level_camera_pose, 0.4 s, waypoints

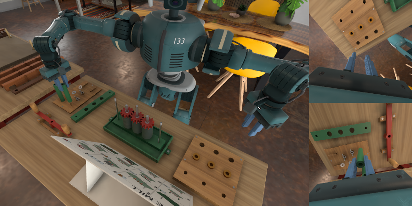R -405 534 608, 1 100 0, -52 0 -86, 22. L 338 446 330, -1 100 -1, -22 1 98, 27. Base. Camera 1475, 3 72 70, 100 -5 0
R399633402501600500448500414022 L584611332499600499478501598027 B500500500

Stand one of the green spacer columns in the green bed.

R425616382500600500462500408000 L584612332
